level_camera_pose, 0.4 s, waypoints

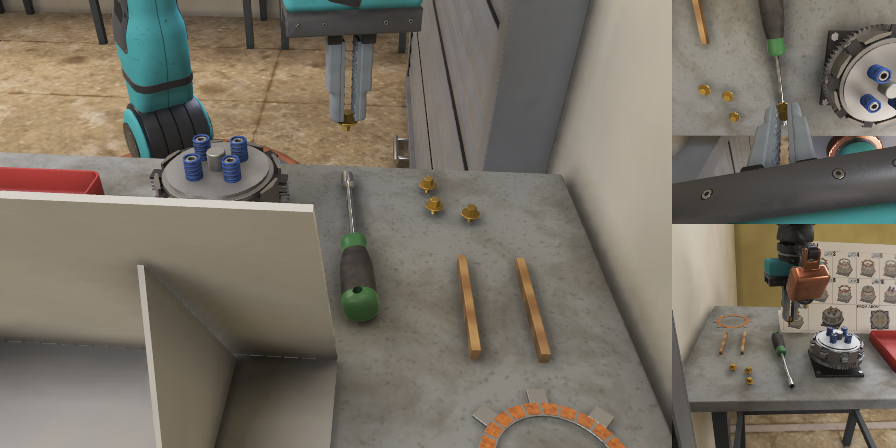R 12 248 502, -1 100 0, -99 -1 -17, 9. Camera 391, 0 61 79, 100 0 0
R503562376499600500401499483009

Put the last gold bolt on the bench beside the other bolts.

R526575373500600500401500483000
